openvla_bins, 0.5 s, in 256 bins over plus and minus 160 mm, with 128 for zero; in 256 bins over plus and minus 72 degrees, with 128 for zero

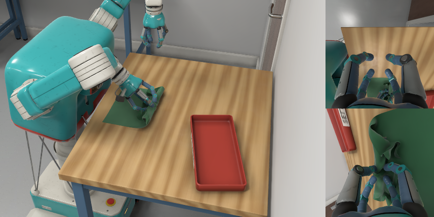R -44 -16 1328, 68 65 33, -32 -13 94, 24, tips 0 -17 122, 21 0 124, 0 20 124, -18 0 122. L -32 -258 1488, 1 77 63, 86 -33 39, 41, tips 0 27 123, 27 0 123, 0 -27 123, -27 0 123. Camera 856, 1 -77 -64

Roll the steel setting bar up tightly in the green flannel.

126 125 125 130 123 134 113 128 104 134 155 128 136 128 157 137 102 128 136 128 128 128 128 128 128 82 128 128 128 128 128 128 128 128 128 128 128 128
